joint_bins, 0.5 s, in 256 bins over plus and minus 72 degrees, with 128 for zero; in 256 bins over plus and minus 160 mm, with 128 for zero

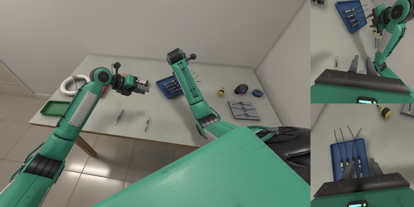R joints 32 21 -2 89 -9 -115 -105, 628 -487 915, 4 -45 -89, -100 -5 -2, 50. L joints 49 3 -49 87 75 -75 -156, 555 -189 1010, -13 -79 -60, -53 -46 72, 24. Torso joints 677. Camera 124 -37 1463, 57 -28 -77, -44 -90 0

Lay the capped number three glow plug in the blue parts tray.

126 109 149 138 99 127 103 116 128 128 128 128 128 128 128 55 128
